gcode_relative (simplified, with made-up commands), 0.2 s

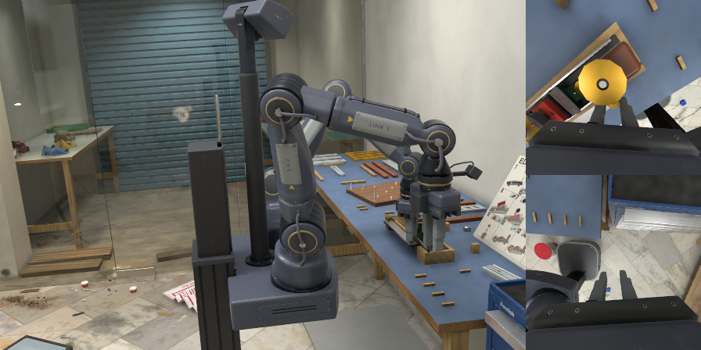R 302 -400 1089, 0 0 -100, 16 -99 0, 23. L 446 48 926, 0 0 -100, -68 -73 0, 24. Base. Camera -147 -1337 1499, 10 97 -24, 99 -12 -6

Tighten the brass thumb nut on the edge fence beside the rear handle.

T2 G91 G1 X0.0 Y0.0 Z0.0 A0.0 B0.0 C-22.9 S19.9
